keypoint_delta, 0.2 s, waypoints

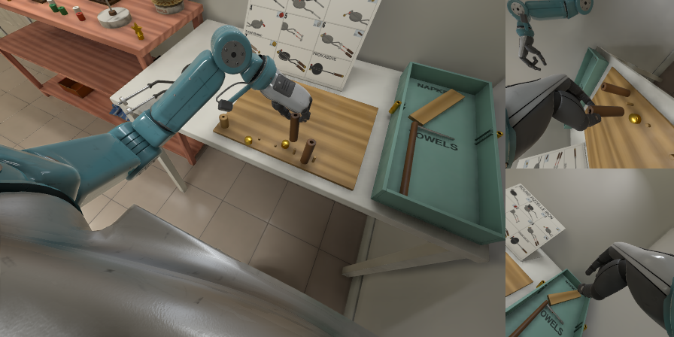R 457 224 312, 12 87 49, 20 -50 84, 12, tips 15 28 124, 15 67 126, 6 44 74. L 105 382 373, 29 91 31, -89 14 43, 7, tips 15 -31 124, 16 -61 125, 7 -44 63. Base. Head 26 59. Camera 514, 0 86 51, 100 0 0

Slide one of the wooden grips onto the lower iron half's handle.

R500499500498503496500499503t500500501i501500500m500500500 L442498529522499484511494497t504470487i505528487m500500501 B500500500
